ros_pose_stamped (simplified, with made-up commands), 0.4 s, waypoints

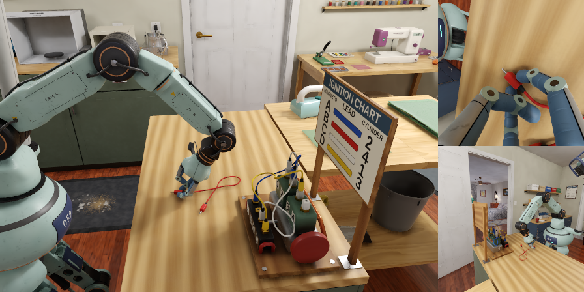R 427 31 880, -55 15 -82, 79 -21 -57, 26, tips 0 28 103, 15 9 147, -15 9 146. Base. Camera 452 -806 1514, 11 86 -50, 99 -13 -1
pose: {position: {x: 0.4274, y: 0.0314, z: 0.8803}, orientation: {x: -0.756, y: -0.582, z: 0.183, w: 0.238}}
gripper: {position: 0.0257}
thumb: {thumb_x: 0.0000, thumb_y: 0.0282, thumb_z: 0.1027}
index: {index_x: 0.0150, index_y: 0.0089, index_z: 0.1469}
middle: {middle_x: -0.0146, middle_y: 0.0086, middle_z: 0.1464}
base: {forward: 0.0000, left: 0.0000, turn_left: 0.000}

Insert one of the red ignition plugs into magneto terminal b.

pose: {position: {x: 0.4274, y: 0.0314, z: 0.8803}, orientation: {x: -0.756, y: -0.582, z: 0.184, w: 0.238}}
gripper: {position: 0.0206}
thumb: {thumb_x: 0.0000, thumb_y: 0.0285, thumb_z: 0.1026}
index: {index_x: -0.0119, index_y: -0.0068, index_z: 0.1272}
middle: {middle_x: 0.0127, middle_y: -0.0073, middle_z: 0.1265}
base: {forward: 0.0000, left: 0.0001, turn_left: 0.000}
